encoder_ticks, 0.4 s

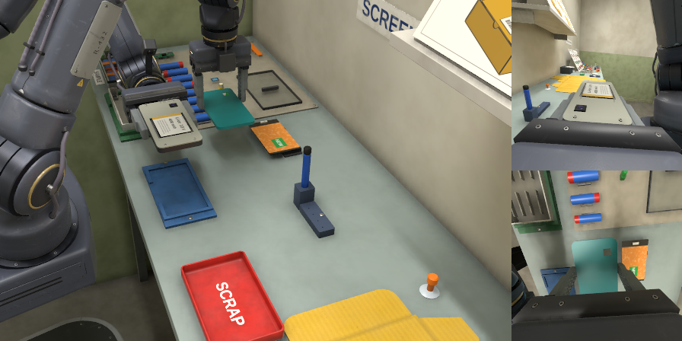R joints -29 42 -6 85 -16 63 -45, 490 -34 107, 0 0 -100, 98 -21 0, 76. L joints -4 52 17 118 86 57 -163, 322 -144 150, -20 -98 0, -98 20 0, 74. Torso joints 499. Base. Camera -14 -908 640, 46 68 -58, 83 -55 1
1714,2523,1977,3018,1867,2762,1539,76,2000,2638,2241,3395,3023,2698,188,74,499,0,0,2048

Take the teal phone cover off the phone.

1738,2608,1972,3049,1853,2639,1553,66,2001,2638,2242,3395,3023,2699,187,64,499,0,0,2048
